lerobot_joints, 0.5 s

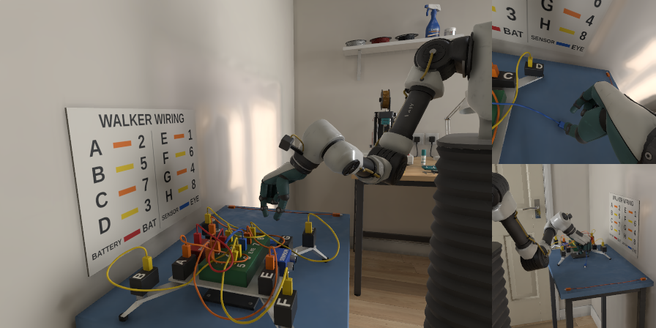R joints 20 16 89 -23 -96 93, 484 -438 83, 25 -4 -97, -12 -99 1, 10, tips 15 29 124, 15 64 126, 6 44 75, -10 40 66, -21 40 59. Torso joints 369. Base. Camera 1044 -22 324, -74 -65 -16, -66 75 -4
{"j1.pos": 19.6, "j2.pos": 15.9, "j3.pos": 89.4, "j4.pos": -23.0, "j5.pos": -96.2, "j6.pos": 93.4, "grip.pos": 10, "thumb_x.pos": 14.9, "thumb_y.pos": 28.8, "thumb_z.pos": 124.4, "index_x.pos": 15.3, "index_y.pos": 64.0, "index_z.pos": 125.5, "middle_x.pos": 6.0, "middle_y.pos": 43.7, "middle_z.pos": 74.9, "ring_x.pos": -9.9, "ring_y.pos": 40.1, "ring_z.pos": 66.2, "little_x.pos": -21.0, "little_y.pos": 39.5, "little_z.pos": 59.0, "t1.pos": 368.9, "forward.pos": 0.0, "left.pos": 0.0, "turn_left.pos": 0.0}

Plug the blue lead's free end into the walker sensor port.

{"j1.pos": 19.6, "j2.pos": 15.9, "j3.pos": 89.4, "j4.pos": -23.1, "j5.pos": -96.2, "j6.pos": 93.3, "grip.pos": 11, "thumb_x.pos": 15.0, "thumb_y.pos": 28.6, "thumb_z.pos": 124.4, "index_x.pos": 14.8, "index_y.pos": 64.3, "index_z.pos": 125.6, "middle_x.pos": 5.9, "middle_y.pos": 43.5, "middle_z.pos": 74.8, "ring_x.pos": -10.0, "ring_y.pos": 40.2, "ring_z.pos": 66.6, "little_x.pos": -21.5, "little_y.pos": 39.5, "little_z.pos": 58.4, "t1.pos": 368.9, "forward.pos": -0.6, "left.pos": -0.1, "turn_left.pos": 0.2}
